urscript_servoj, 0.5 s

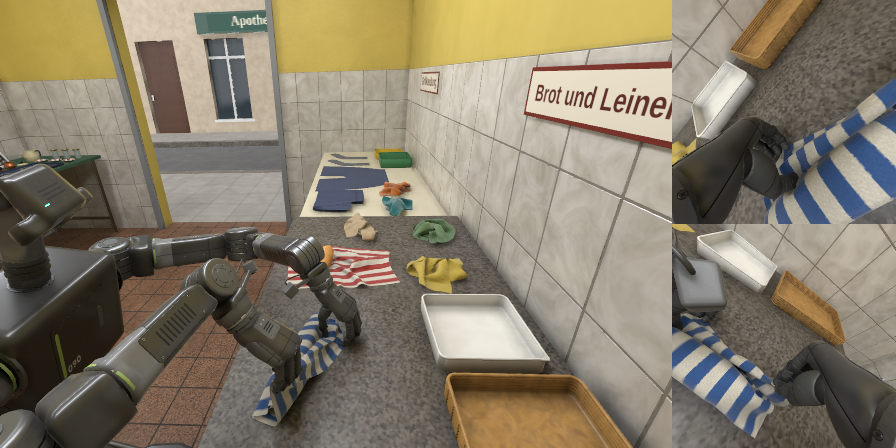R joints 122 31 -95 106 -108 91 -90, 538 -99 100, 0 0 -100, 97 -26 0, 0, tips 15 42 125, 22 50 126, 3 49 125, -13 47 122, -28 49 110. L joints 95 23 -71 76 68 -78 26, 637 78 20, -13 6 -99, -90 41 14, 36, tips 15 -21 125, 21 -72 126, 4 -72 126, -12 -72 122, -28 -74 109. Torso joints 171. Base. Camera 635 -550 604, 2 91 -41, 100 -3 -3
servoj([2.1264, 0.5368, -1.6532, 1.8586, -1.8808, 1.5846, -1.5775]) # right
rq_move(255) # right
set_thumb([0.015, 0.042, 0.125]) # right
set_index([0.022, 0.050, 0.126]) # right
set_middle([0.003, 0.049, 0.125]) # right
set_ring([-0.013, 0.047, 0.122]) # right
set_little([-0.028, 0.049, 0.110]) # right
servoj([1.6513, 0.4101, -1.2410, 1.3283, 1.1831, -1.3701, 0.4512]) # left
rq_move(160) # left
set_thumb([0.015, -0.021, 0.125]) # left
set_index([0.021, -0.072, 0.126]) # left
set_middle([0.004, -0.072, 0.126]) # left
set_ring([-0.012, -0.072, 0.122]) # left
set_little([-0.028, -0.074, 0.109]) # left
set_torso([0.171])
set_base([0.000, 0.000, 0.0000])

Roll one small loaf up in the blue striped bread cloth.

servoj([2.1261, 0.5362, -1.6532, 1.8569, -1.8810, 1.5842, -1.5784]) # right
set_thumb([0.020, 0.079, 0.105]) # right
set_index([0.018, 0.030, 0.116]) # right
set_middle([0.005, 0.038, 0.119]) # right
set_ring([-0.013, 0.046, 0.122]) # right
servoj([1.6460, 0.4092, -1.2428, 1.3283, 1.1797, -1.3668, 0.4522]) # left
rq_move(175) # left
set_thumb([0.015, -0.026, 0.125]) # left
set_index([0.021, -0.068, 0.125]) # left
set_middle([0.004, -0.068, 0.125]) # left
set_ring([-0.012, -0.068, 0.122]) # left
set_little([-0.028, -0.070, 0.109]) # left
set_base([0.000, 0.000, -0.0001])
